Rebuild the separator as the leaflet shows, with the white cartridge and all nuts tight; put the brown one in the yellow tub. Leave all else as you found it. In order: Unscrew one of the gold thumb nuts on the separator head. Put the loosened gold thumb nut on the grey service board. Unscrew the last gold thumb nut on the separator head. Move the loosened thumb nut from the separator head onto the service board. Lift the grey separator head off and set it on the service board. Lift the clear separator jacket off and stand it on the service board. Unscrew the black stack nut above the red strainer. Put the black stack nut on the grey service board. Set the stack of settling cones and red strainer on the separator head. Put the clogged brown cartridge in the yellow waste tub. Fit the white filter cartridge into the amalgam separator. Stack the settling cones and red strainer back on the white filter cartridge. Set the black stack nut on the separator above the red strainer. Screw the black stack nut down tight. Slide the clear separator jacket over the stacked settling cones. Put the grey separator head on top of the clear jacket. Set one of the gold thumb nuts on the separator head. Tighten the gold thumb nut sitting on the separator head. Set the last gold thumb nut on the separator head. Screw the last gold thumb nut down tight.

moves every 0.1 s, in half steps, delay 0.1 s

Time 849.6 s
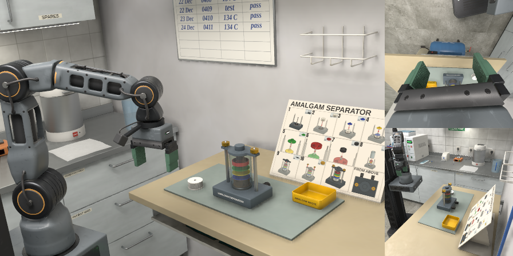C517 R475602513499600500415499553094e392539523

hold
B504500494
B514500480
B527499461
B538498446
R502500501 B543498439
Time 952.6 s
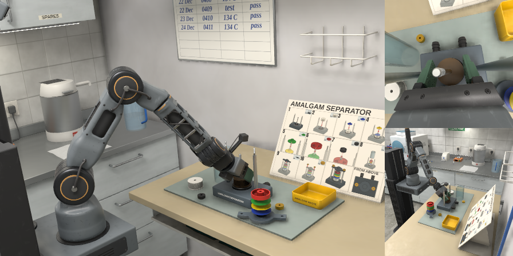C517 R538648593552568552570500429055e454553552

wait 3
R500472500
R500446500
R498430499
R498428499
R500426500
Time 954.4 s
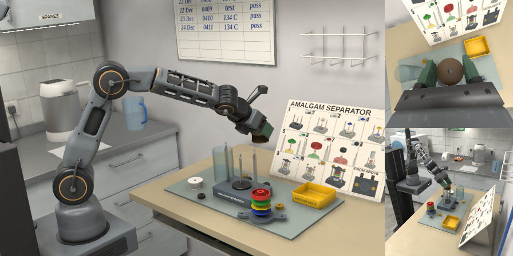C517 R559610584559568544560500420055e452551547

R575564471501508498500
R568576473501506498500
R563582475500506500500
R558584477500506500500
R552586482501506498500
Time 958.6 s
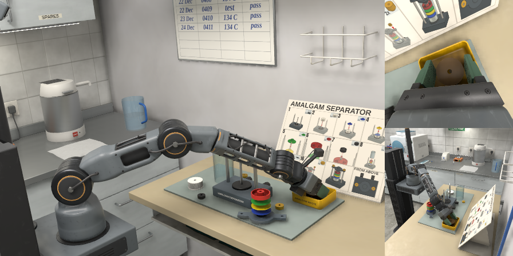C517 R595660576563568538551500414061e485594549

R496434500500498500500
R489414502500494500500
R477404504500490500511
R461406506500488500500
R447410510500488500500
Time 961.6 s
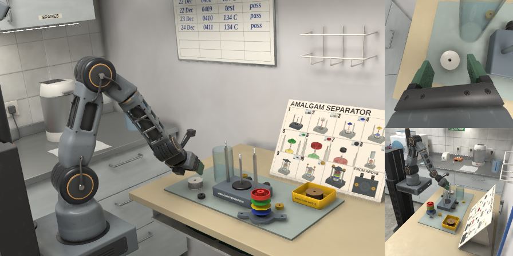C517 R493647613534567566589500454072e434544555

hold
R505518510
R507538520
R513552527
R513552527
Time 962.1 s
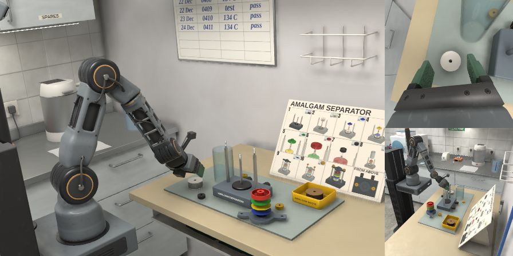C517 R494653616534567566589500454072e440548560

R512548524
R510540519
R505522510
R501506503
hold
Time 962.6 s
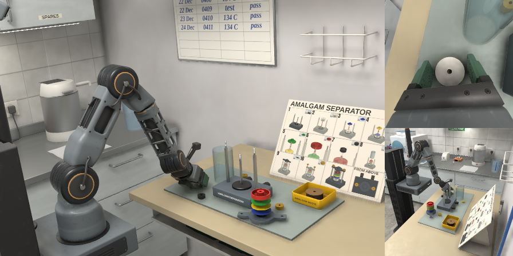C517 R496662621534567566589500454072e447553566

R500500500500500500473
R500500500
hold
hold
hold
hold
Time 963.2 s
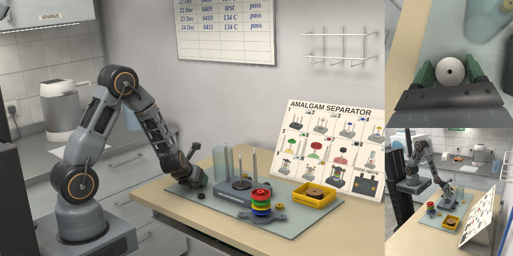C517 R496662621534567566589500454054e447553566

hold
hold
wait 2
R502474494500504500500
R501448485500508500500
R504430463500514500500
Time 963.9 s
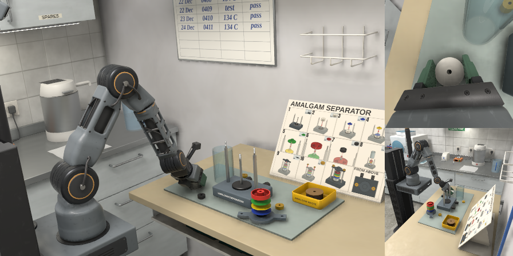C517 R497659620535567565588500452054e443550563

R510428440500516500500
R519430428500516500500
R528436423498516499500
R536440424498514499500
R545440427500512500500
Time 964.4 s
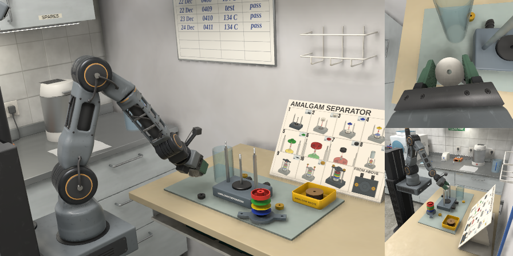C517 R501641603544567559580500440054e429542548

R556442434499512502500
R565444442499514502500
R574446452498512499500
R579450462498510499500
R578456475500510500500
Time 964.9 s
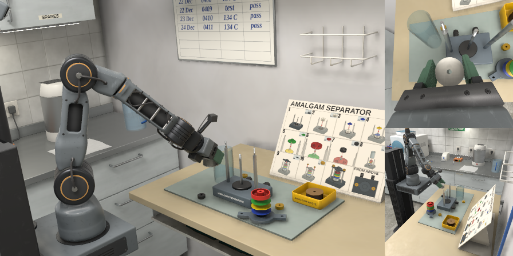C517 R517626587550568554574500432054e427541544

R568464485500508500500
R539480494
R514492497501502498500
R501498498501502498500
hold
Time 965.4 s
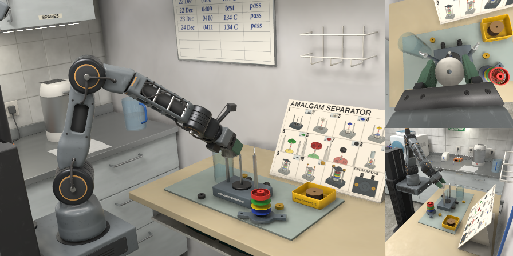C517 R529620584553567552570500429054e431542544

R501500503
R512500513
R525500525
R533502532
R532504534
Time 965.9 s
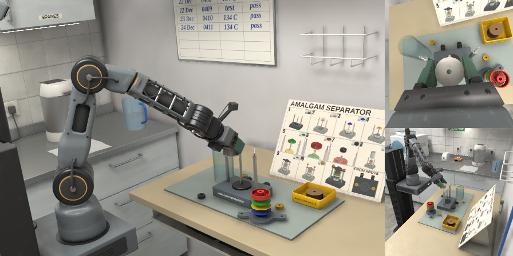C517 R533620588553568552570500429054e435543546

R526506527
R519508518
R510510508
R501512503
R500512500
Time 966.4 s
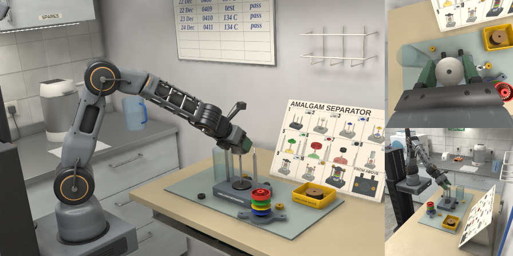C517 R538622593553568552570500429054e440545548

R500512500
hold
hold
hold
R500520500
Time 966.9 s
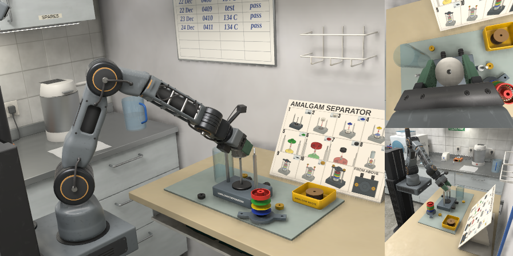C517 R538624593553567552570500429054e441546548

R500540500
R500550500
R500552500
R502552501
R502552501
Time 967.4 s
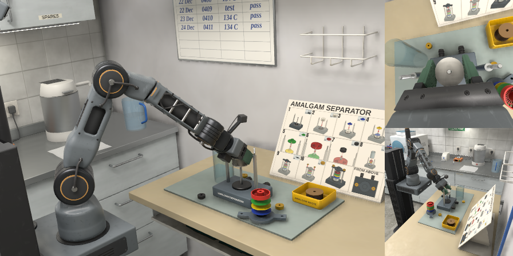C517 R538637593553568552570500429054e448549550

R500550500
R500548500
R502542501
R501534503
R501524503
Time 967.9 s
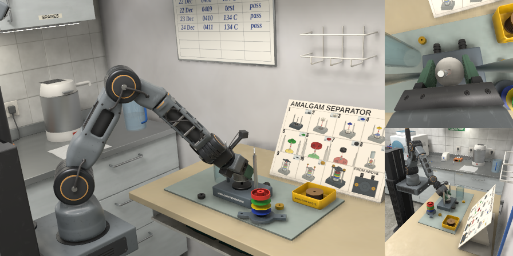C517 R538648593553568552570500429054e454553552

R501518503
R502510501
R501504503
hold
hold
R501502503500500500512
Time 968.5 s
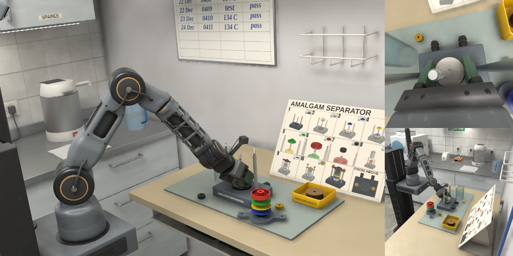C517 R538651593553567552570500429054e456554552

hold
hold
hold
hold
R499498497
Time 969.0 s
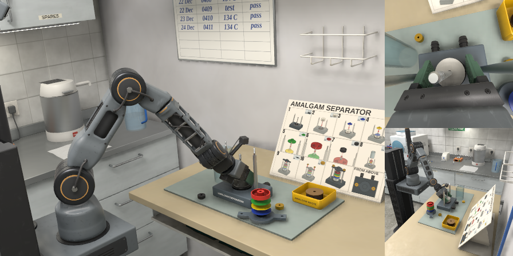C517 R538651593553567552570500429066e456554553

R493490491
R480474479
R467458468
R461450461501498498500
R464450448504494495508
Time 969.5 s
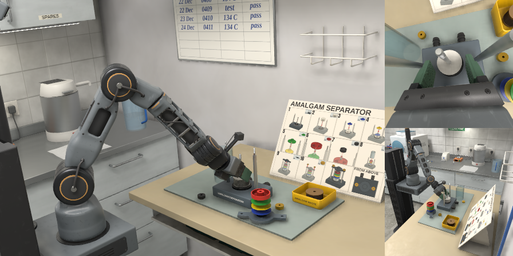C517 R532643587553567552570500429066e447549548

R475452426509490493500
R490462410513486490500
R506478402511486489500
R520492398510488491500
R528500399512488492500
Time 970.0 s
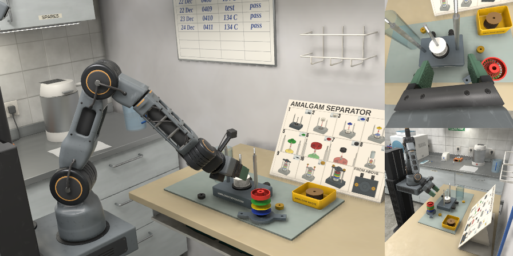C517 R531635561552556565578500438074e444546537

R534510402512486492500
R537518405512486492500
R534524419514486492500
R527526442514486491500
R517522466512490492500
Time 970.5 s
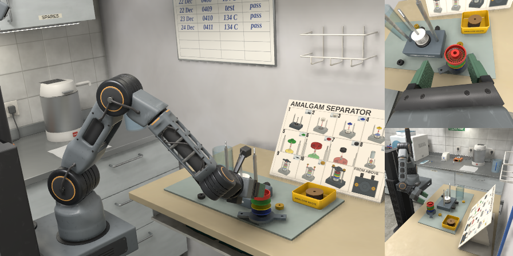C517 R539639542547544577585500448074e458557524

R508510486
hold
hold
hold
R506516513
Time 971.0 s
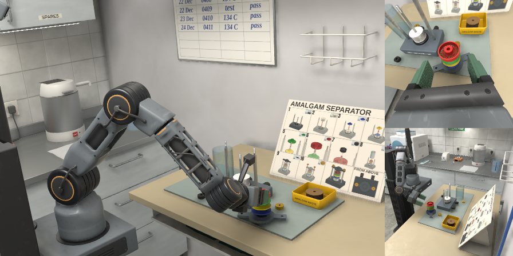C517 R540641540546541578586500449074e460559522

R512530524
R518538531
R519542533
R519544535
R521542534
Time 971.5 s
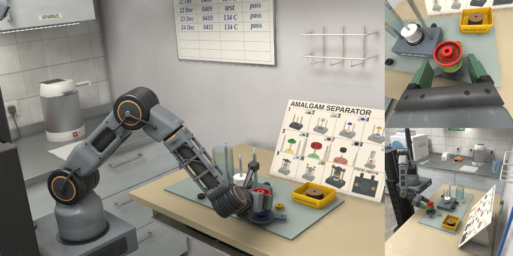C517 R544651548546541578586500449074e467565524

R519536529
R514530525
R507518516
hold
hold
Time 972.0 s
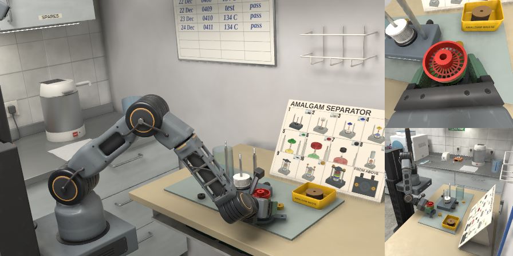C517 R547657553546541578586500449074e472570526

R500500500500500500475
R500500500
hold
hold
hold
hold
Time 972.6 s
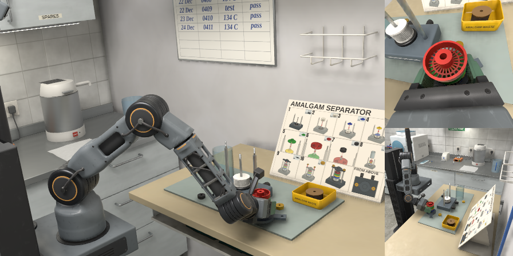C517 R547657553546541578586500449059e472570526

hold
hold
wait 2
R500480500500502500500
R496458505500508500500
R486436520500514500500
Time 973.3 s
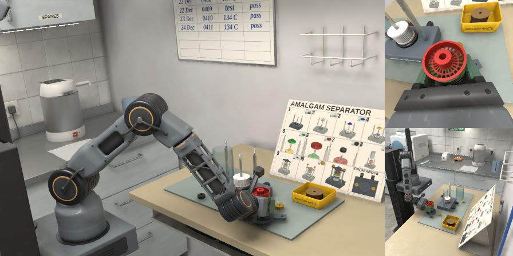C517 R547653553548541577585500447059e469567527

R474426539500518500500
R467426552500518500500
R462432560500514500500
R458438565500512500500
R455442566501512498500
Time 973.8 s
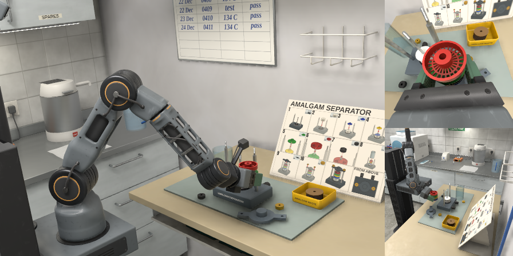C517 R538635567559542569576500435059e451550537

R453444566503510499500
R457450563502508501500
R464460555500506500500
R471470542500504500500
R485482522
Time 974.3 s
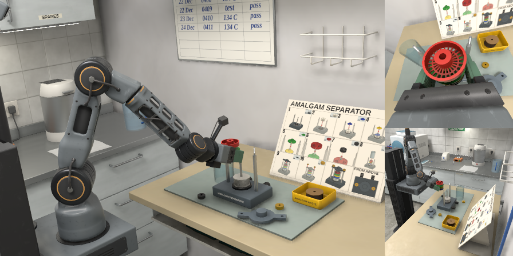C517 R528623582565541564571500429059e434543543

R495494507
R502500501500500500500
hold
R503500503
R514500514
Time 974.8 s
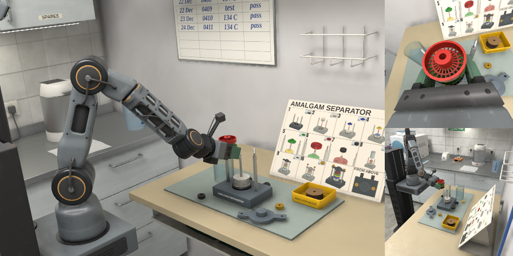C517 R528622583565541564570500429059e434543543

R526500527
R536502535
R538502536
R532504529500502500500
R520508521
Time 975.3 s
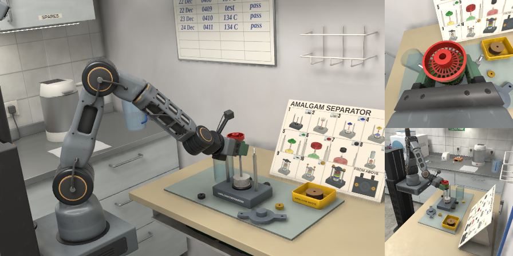C517 R536623591565542564570500429059e441545546

R509510510
R503512503
R500514500
R500514500
hold
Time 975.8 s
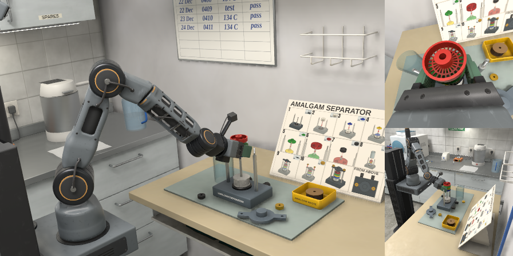C517 R537626592565541563570500428059e444547547

hold
hold
R500510500
R500524500
R500530500
R500528500
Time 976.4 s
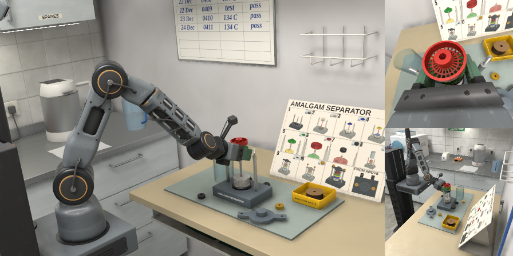C517 R537629593565541564570500429059e446548548

R500536500
R500530500
R498526499
R500528500
R500530500
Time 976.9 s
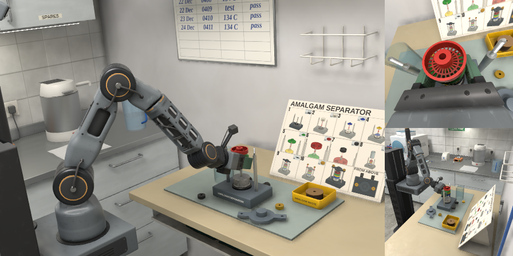C517 R537637592565542564570500428059e452551549

R500528500
R500526500
R500522500
R500520500
R500516500
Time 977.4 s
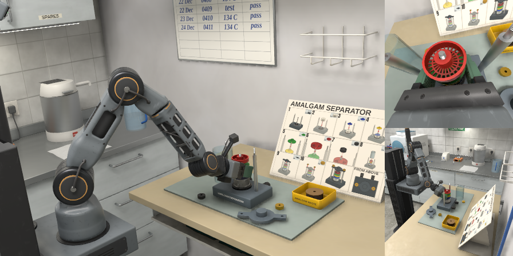C517 R537644592565542564570500428059e456554550

R500510500
hold
hold
R500504500500500500511
hold
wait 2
